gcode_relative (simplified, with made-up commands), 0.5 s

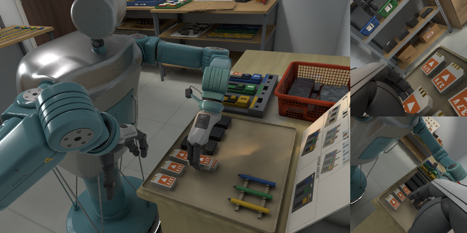R 449 -312 951, 0 0 -100, -11 99 0, 96, tips 15 -12 123, 21 106 124, 4 106 125. L 513 -85 809, 1 0 -100, 2 100 0, 33, tips 15 -22 124, 21 -70 126, 4 -70 125. Base. Camera 734 -608 1317, -40 74 -54, 90 42 -9

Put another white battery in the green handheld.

T2 G91 G1 X-14.2 Y117.0 Z12.9 A-0.1 B0.1 C-0.2 S18.0
